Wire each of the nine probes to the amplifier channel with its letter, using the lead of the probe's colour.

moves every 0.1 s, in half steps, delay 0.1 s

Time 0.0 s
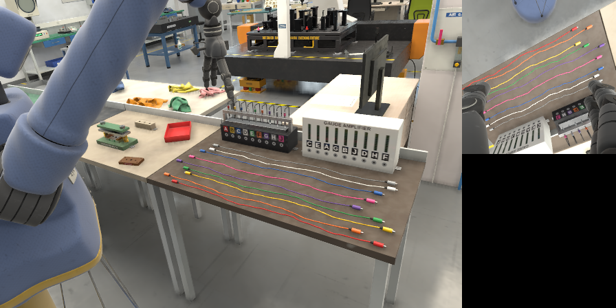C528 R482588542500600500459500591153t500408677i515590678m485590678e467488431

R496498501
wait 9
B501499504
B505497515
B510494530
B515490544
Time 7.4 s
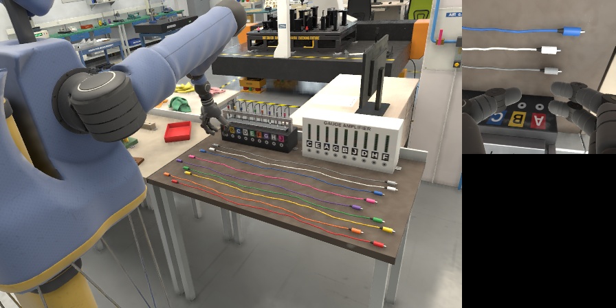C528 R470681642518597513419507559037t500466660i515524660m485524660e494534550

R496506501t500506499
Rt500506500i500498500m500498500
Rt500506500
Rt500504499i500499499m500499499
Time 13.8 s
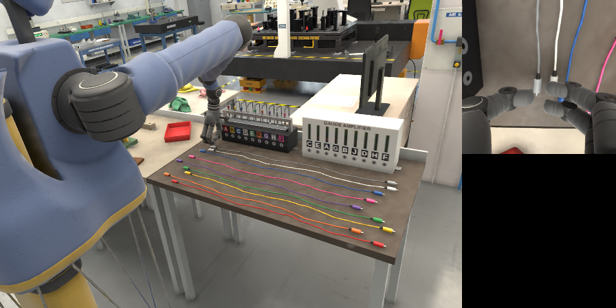C528 R462690637484598491452485414013t500483657i515517659m485517659e497548550

R505538493t500501500i500498500m500498500e482552513
R499516496t500496503i500502502m500502502
Rt500492505
Rt500496503i500497502
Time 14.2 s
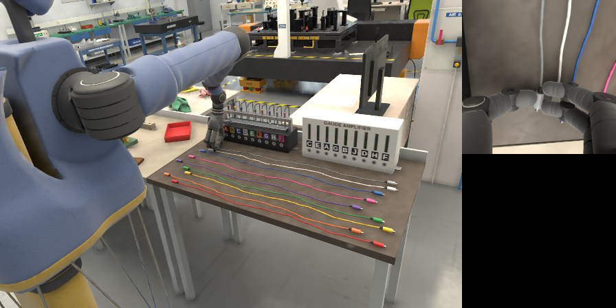C528 R463695636483598488453481414011t500483658i515516659m485516659e496554551

R496500503i500496501
Ri500495500
Ri500495500
Ri500495500
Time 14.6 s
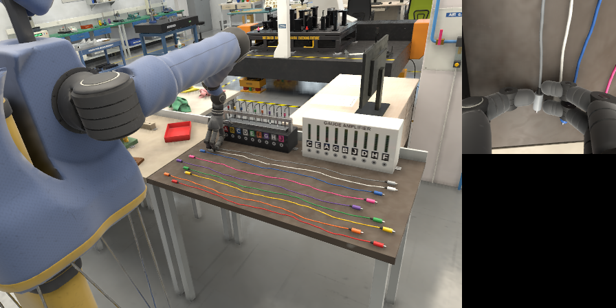C528 R463696636483598488453482414009t500483658i515511660m485516660e495554552

Rt500504498i500497498m500497499
Rt500503499i500499498m500498499
Rt500504499m500497500
Ri500499499m500498500
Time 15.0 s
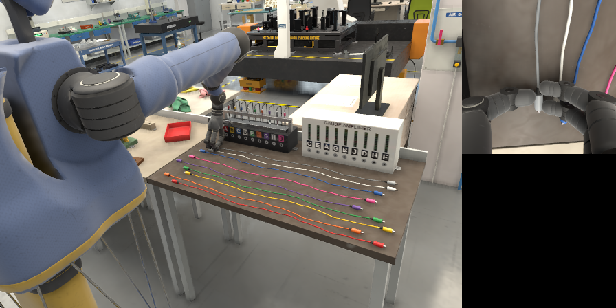C528 R463696636483598488453482414006t500484658i515510659m485515659e495554552

hold
hold
R498486498500502500500i500498499
R498470498500504500500
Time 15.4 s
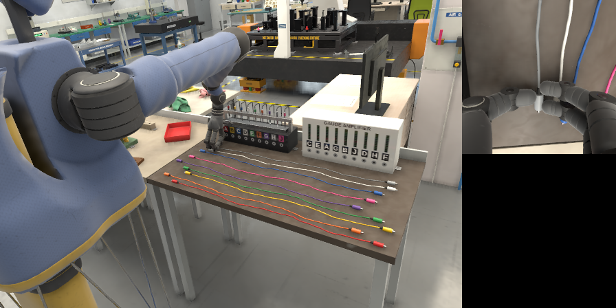C528 R463695636483598488453481414005t500485658i515510660m485515660e496554551

R500446498502514498500
R501430494502526498500t500503499i500497499m500497499
R510428488502534498500
R522438482502536498500t500504498i500496499
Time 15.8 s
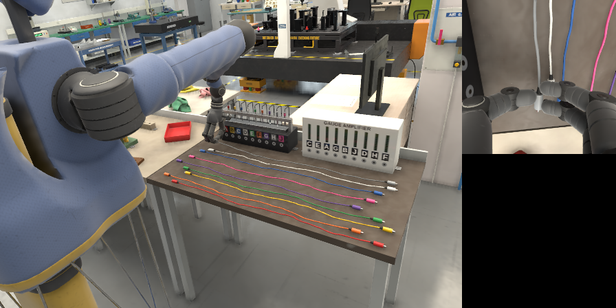C528 R464682635483598493439484422005t500485658i515510660m485514660e503547546

R534458474502538498500t500505498i500495498m500496499
R543478467502538498500t500506497m500496498
R549490464504538497500i500494497m500495498
R553494463504538497500t500507496e560506444
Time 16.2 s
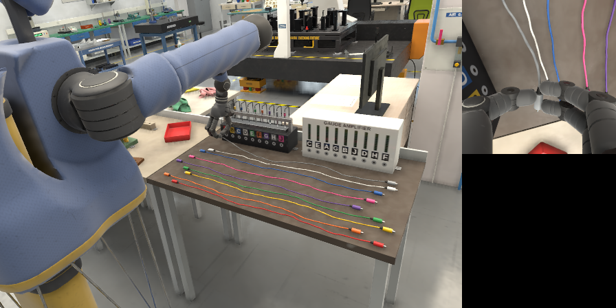C528 R473677629484599499420487442005t500485659i515510660m485514660e517545535

R555494461502538498500t500508496i500493496m500494497e551506450
R553494461500538498500e550508448
R553496461501538496500i500492496m500493497e545508450
R555498461501538496500t500509495
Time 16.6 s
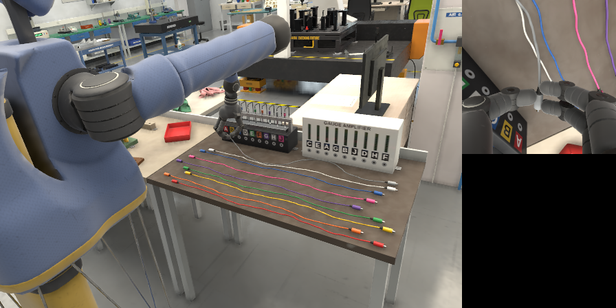C528 R484676622486599504407489464005t500485659i515510660m485514660e526545526

R553496463501538496500
R555494463499538496500
R555496461499538496500t500511494i500490495m500491496
R555496463499538496500
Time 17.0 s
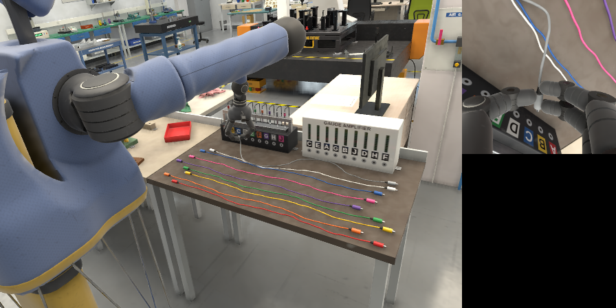C528 R498676614492599509400492495004t500485659i515510661m485514660e538547512

R553496463499538496500t500512493m500491495e528508459
R553496463499538494500i500489494m500490495e524502462
R553496463499538494500t500513492e521504466
R553496463499538496500t500514491i500488493m500489494e521506464
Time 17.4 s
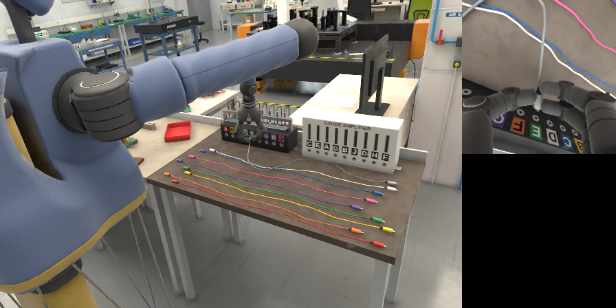C528 R510676606498599510403496523004t500485659i515510661m485514661e543547503

R554496467499538496500
R552502470497536494500
R546516485497534494500t500515490i500487492m500488493
R538532500497532496500
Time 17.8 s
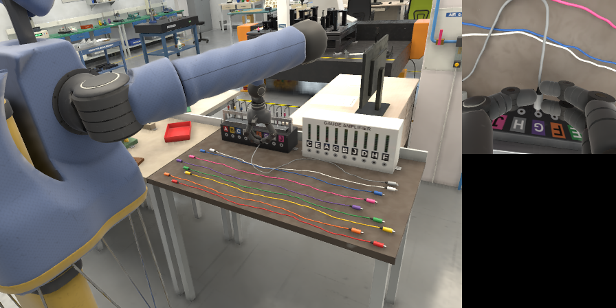C528 R522677600503600509412499548004t500485659i515510661m485514661e547549497

R528542512497526496500t500516490i500486492m500487493
R519538517499520496500
R508524513t500517489i500485491m500486492
R501504504
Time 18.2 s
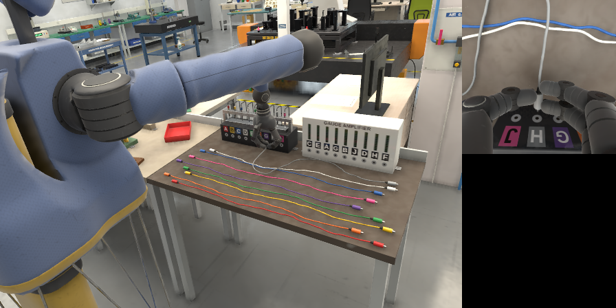C528 R527685603506600507420501561004t500485660i515509661m485514661e545555501

R496496499500500500500t500518488m500485492
Ri500484491
Rt500519487i500484490m500485491
R500500500502500500500
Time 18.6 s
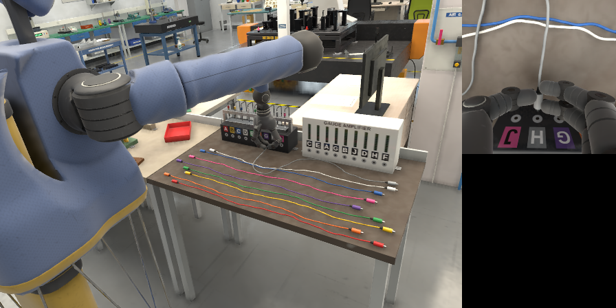C528 R527685603506600507420501561004t500485660i515509661m485514661e545555501

R505502507502498500500
R512506514504494497500e494502511
R513506520504494497500e494504511
R511502519502496500500t500521486i500482489m500483491
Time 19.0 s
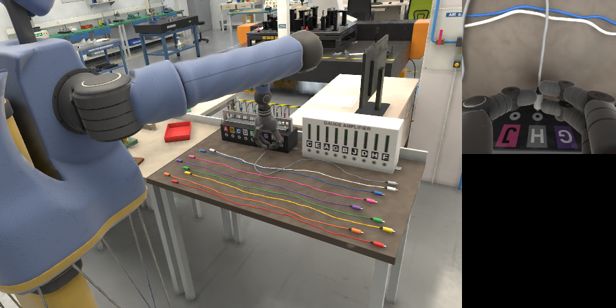C528 R529687606507599509419500558004t500485660i515509661m485514661e544555502

R508500513t500520486i500483489
R506496511m500484491
R504498510t500520486
R506498515t500522484i500481487m500482489
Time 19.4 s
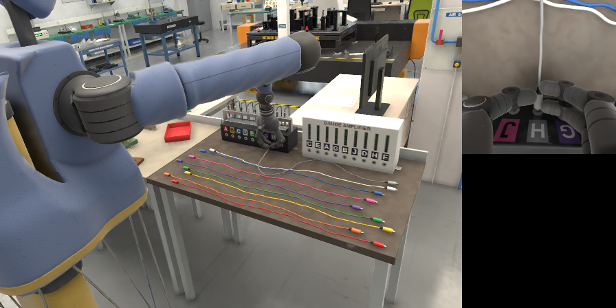C528 R531687608506599509418500558004t500485660i515509662m485514661e544556503

R511498519t500524483i500480487m500480489
R511500519t500524482m500480488
R508500513i500479486
R506500511502500498500t500525482
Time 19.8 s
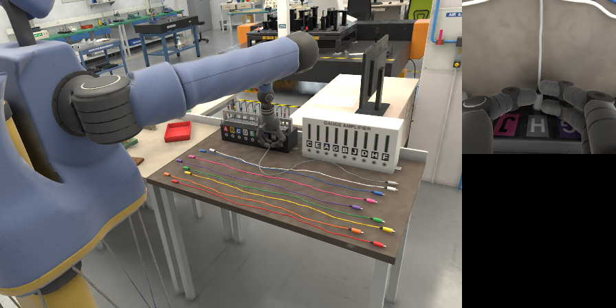C528 R532687610506599509418500557004t500485660i515509661m485514661e543556505

Rt500525481m500479487
hold
Rt500526480i500478485
R503500506
R498500500m500478487
R498498498t500520485i500485489m500484490
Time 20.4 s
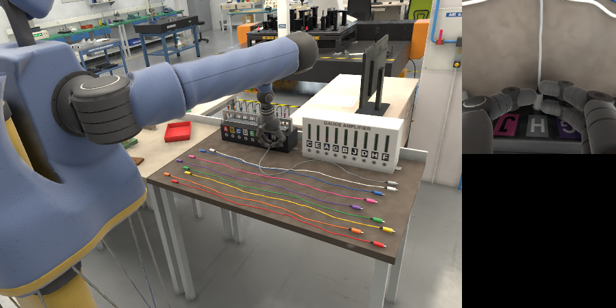C528 R532687610507599510418500557004t500485660i515509661m485514661e543556504

Rt500507494i500498495m500495496
R498496500t500497498i500507498m500502499
Rt500496499i500509499m500504500
Rt500495499i500509500
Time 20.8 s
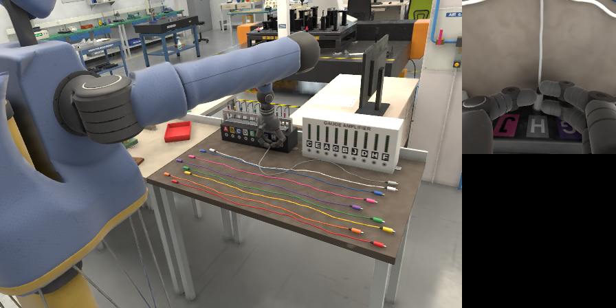C528 R532687610507599510418500557006t500485658i515512659m485514660e543556504

R496496499t500497500i500504500m500504500
Rt500499500i500501500
Rm500501500
Rm500499500
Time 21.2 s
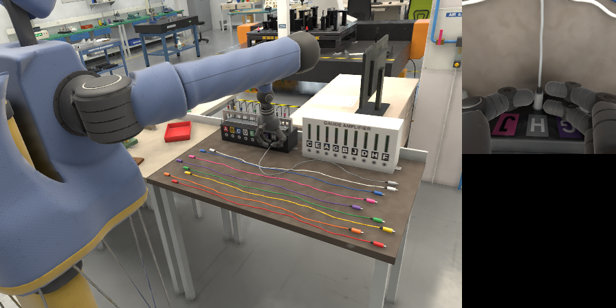C528 R532687610507599510418500557015t500481658i515518660m485518660e543556504

R496496499
hold
R498496498
hold
hold
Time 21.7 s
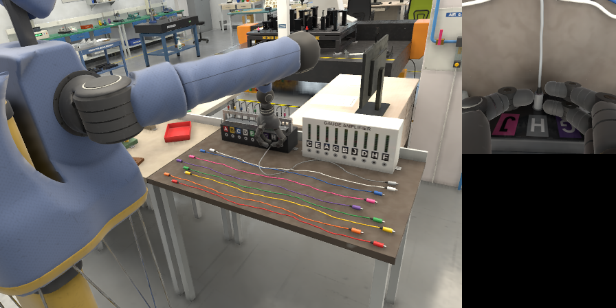C528 R532686609507599510418500557014t500481658i515518660m485517660e543556504

R495478495t500496500i500503500m500504500
R494458487
R505438465500498500500t500497500
R522436444500498498500
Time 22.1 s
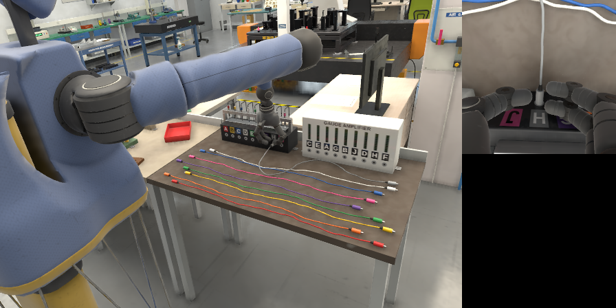C528 R532679606507599510418500557020t500478658i515520660m485521660e546552499

R550454431500498498500e532470430
R572478430500498498500e530482431
R585494432500498498500e529496429
R585498436502498498500e527500429
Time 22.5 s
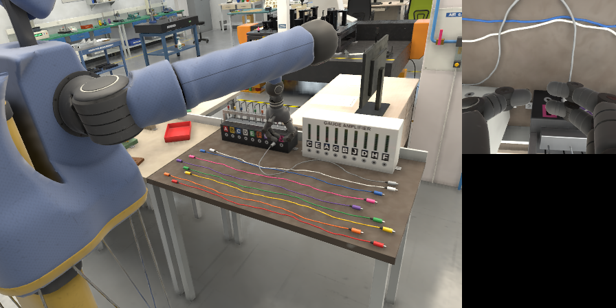C528 R546674592509599511417501556021t500478658i515520660m485521660e553547484

R585498436
R585498434499500496500
R585498432501498496500
R585498432501498496500e518502432
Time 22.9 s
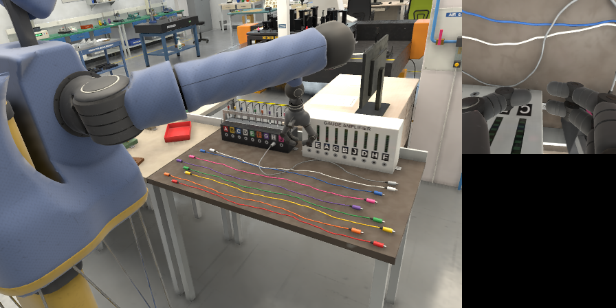C528 R565674578510599512416502555021t500478658i515520660m485521660e558547468

R585498434e513500443
R585496436501500496500e511500444
R585498434501498496500
R585498434501498496500
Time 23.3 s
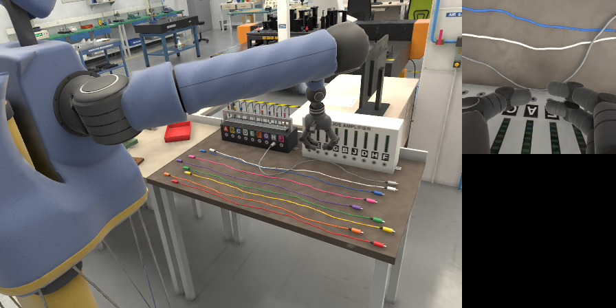C528 R584674565512598513416503554021t500478658i515520660m485521660e561546454

R585498434
R583498434499498496500e505504455
R585498434501498496500e504502459
R583496434501500496500
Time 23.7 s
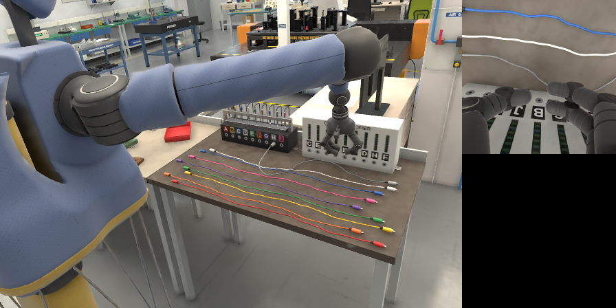C528 R603675551513598514415504553021t500478658i515520660m485521660e563547443

R585496432501500496500
R585498434501498496500
R585504434501498496500
R581510437e501512482
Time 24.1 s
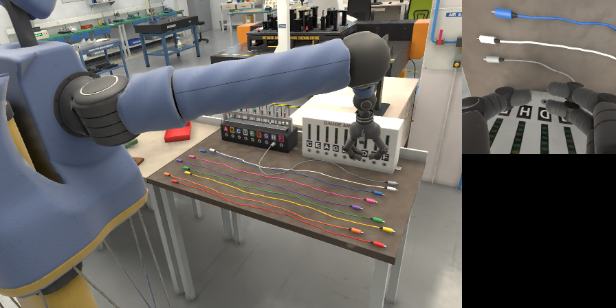C528 R621675537515598515415505552021t500478658i515520660m485521660e563549433

R581514435501500496500
R577516437
R564518443501498496500
R542516461e501534496
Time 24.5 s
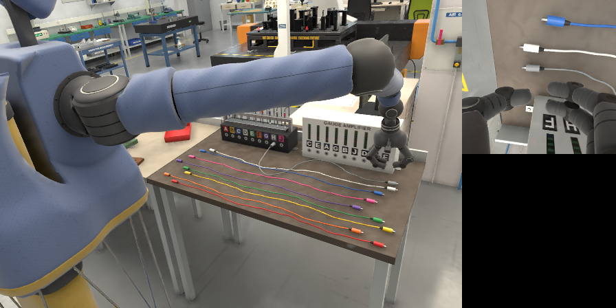C528 R638680524516597516414506551021t500478658i515520660m485521660e563552429

R521508479e502530498
Re501518508
hold
hold
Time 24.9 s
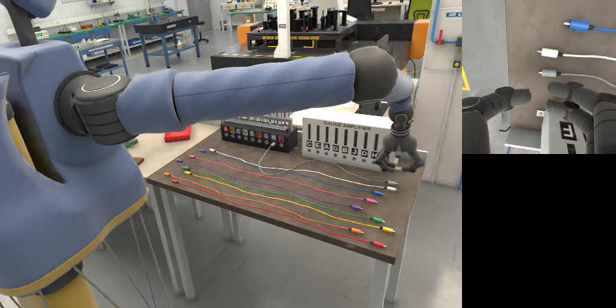C528 R641681522517597516414506551021t500478658i515520660m485521660e564555428

hold
hold
R498496500
R498494502
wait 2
